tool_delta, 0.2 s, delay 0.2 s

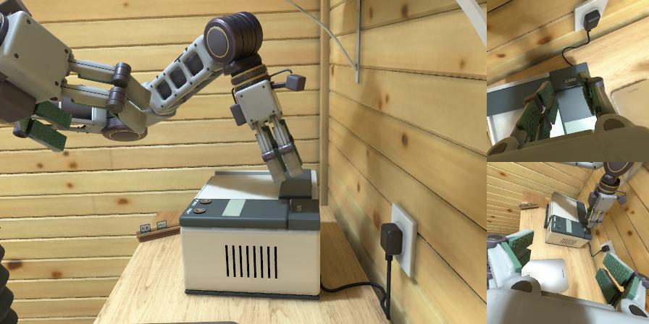R -167 70 478, 42 61 67, 90 -22 -37, 112. L 66 185 691, 35 93 -7, -12 -2 -99, 48. Camera 414, -1 25 97, 100 4 0

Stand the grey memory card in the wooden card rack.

R500500500500500500500 L503504502502498503500
